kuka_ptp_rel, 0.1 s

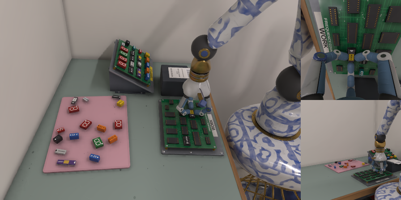R joints -1 8 -9 138 1 36 19, 347 -38 26, -2 -1 -100, 89 -46 -2, 19, tips 0 -15 133, 14 10 131, -17 10 132. Torso joints 483. Base. Camera 524 604 594, -3 -78 -63, -100 0 6

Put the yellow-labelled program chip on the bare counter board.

PTP_REL {A1 0.04, A2 0.15, A3 -0.01, A4 -0.20, A5 0.03, A6 0.06, A7 -0.07}
GRIP(19.4)
SET_thumb({thumb_x 0.0, thumb_y -2.0, thumb_z 0.0})
SET_index({index_x 2.0, index_y 1.0, index_z 0.0})
